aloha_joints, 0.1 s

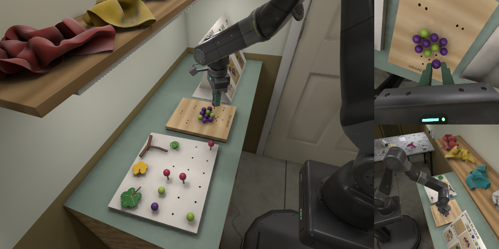R joints 20 40 84 0 56 -51, 516 -237 90, 0 0 -100, 52 -85 0, 19. Torso joints 472. Base. Camera 356 394 583, 31 -66 -69, -93 -37 -6
[0.351, 0.692, 1.465, -0.001, 0.986, -0.896, 0.18, 0.472, 0.000, 0.000, 0.000]

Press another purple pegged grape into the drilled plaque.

[0.349, 0.691, 1.464, -0.001, 0.986, -0.894, 0.00, 0.472, 0.000, 0.000, 0.000]
